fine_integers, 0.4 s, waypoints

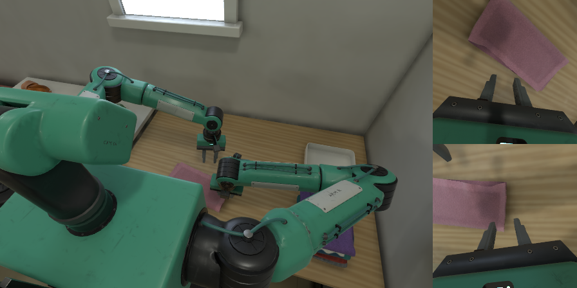R 359 -136 85, 14 10 -98, 7 -99 -10, 37. L 489 -32 95, -20 8 -98, -28 95 14, 35. Base. Camera -28 -255 871, 60 22 -77, 28 -96 -5
35934,-13597,8474,-30316,-999,-2217,3687,48873,-3154,9455,4376,-29132,-1688,3475,0,0,0

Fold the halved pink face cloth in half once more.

33467,-10996,4981,-30168,1995,-2736,3687,43900,-11527,5243,-1930,-29501,-2044,3775,10,1,-2
